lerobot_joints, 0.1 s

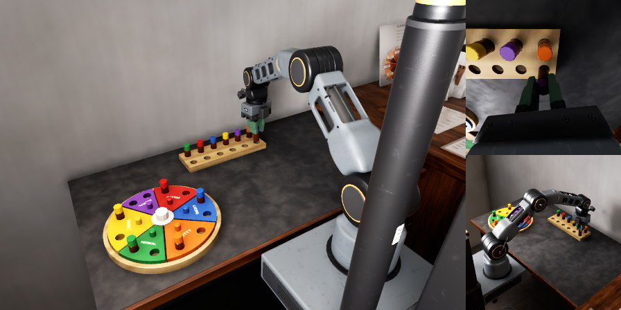R joints 8 47 69 0 64 -19, 627 -84 78, 1 0 -100, 18 -98 0, 19. Torso joints 480. Base. Camera -251 493 621, 74 -41 -53, -50 -87 -3
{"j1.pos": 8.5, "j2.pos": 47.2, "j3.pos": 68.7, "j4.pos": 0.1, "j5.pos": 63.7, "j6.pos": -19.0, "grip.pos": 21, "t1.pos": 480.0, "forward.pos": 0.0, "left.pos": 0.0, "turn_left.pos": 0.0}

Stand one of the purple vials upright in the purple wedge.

{"j1.pos": 5.9, "j2.pos": 42.7, "j3.pos": 69.8, "j4.pos": 0.1, "j5.pos": 67.1, "j6.pos": -16.9, "grip.pos": 0, "t1.pos": 480.0, "forward.pos": 0.2, "left.pos": 0.0, "turn_left.pos": 0.0}
